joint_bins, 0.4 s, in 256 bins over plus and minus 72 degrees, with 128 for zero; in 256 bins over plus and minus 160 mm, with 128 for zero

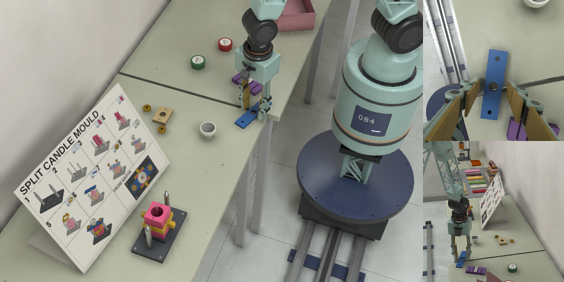R joints 50 26 140 0 15 -31, 341 -372 33, 0 1 -100, -34 -94 0, 58. Torso joints 25. Base. Camera 1635 -8 1419, -61 -24 -76, -37 93 0

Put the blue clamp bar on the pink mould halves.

128 129 128 128 127 128 83 128 128 128 128
